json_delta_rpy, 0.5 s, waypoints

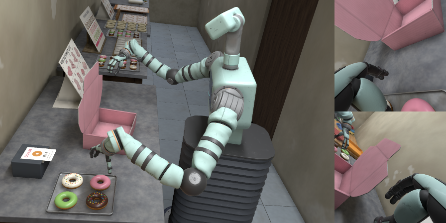R 597 -292 1016, 23 45 -86, 40 76 50, 35, tips 13 16 104, 18 63 105, 4 63 105. L 493 320 885, 6 2 -100, -72 69 -3, 81, tips 13 18 99, 18 -95 101, 4 -97 101. Base. Camera 255 1302 1676, 1 -88 -47, -99 -8 13

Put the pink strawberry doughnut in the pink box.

{"right": {"position": {"x": -0.2, "y": 1.5, "z": -0.2}, "rotation": {"roll": -0.2, "pitch": -0.1, "yaw": -0.1}, "thumb": {"thumb_x": 0.1, "thumb_y": -0.2, "thumb_z": 0.0}, "index": {"index_x": 0.0, "index_y": -0.3, "index_z": 0.3}, "middle": {"middle_x": 0.0, "middle_y": 0.1, "middle_z": 0.0}}, "left": {"position": {"x": -5.8, "y": 27.9, "z": -8.0}, "rotation": {"roll": -1.1, "pitch": 3.6, "yaw": 6.5}, "thumb": {"thumb_x": -0.1, "thumb_y": 0.2, "thumb_z": -0.3}, "index": {"index_x": 0.2, "index_y": -3.0, "index_z": -2.3}, "middle": {"middle_x": -0.4, "middle_y": 0.7, "middle_z": 0.1}}, "base": {"forward": 0.2, "left": 0.1, "turn_left": 0.0}}
